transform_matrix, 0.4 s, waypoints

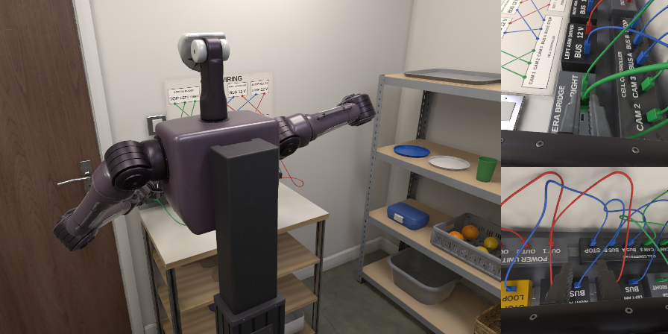R 485 -366 207, 75 14 -64, -18 98 0, 31. L 633 -18 207, 64 -77 0, 0 0 -100, 10. Base. Camera -783 367 792, 81 -46 -36, -50 -87 -2
right matrix: -0.630 -0.183 0.755 0.485 -0.113 0.983 0.144 -0.366 -0.768 0.005 -0.640 0.207; gripper: 0.031
left matrix: -0.766 -0.003 0.643 0.633 -0.643 -0.004 -0.766 -0.018 0.005 -1.000 0.001 0.207; gripper: 0.010
base: 0.000 0.000 0.000

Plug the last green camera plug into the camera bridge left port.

right matrix: -0.630 -0.183 0.755 0.486 -0.113 0.983 0.144 -0.366 -0.768 0.005 -0.640 0.207
left matrix: -0.766 -0.004 0.643 0.671 -0.643 -0.003 -0.766 -0.018 0.005 -1.000 -0.001 0.205; gripper: 0.000
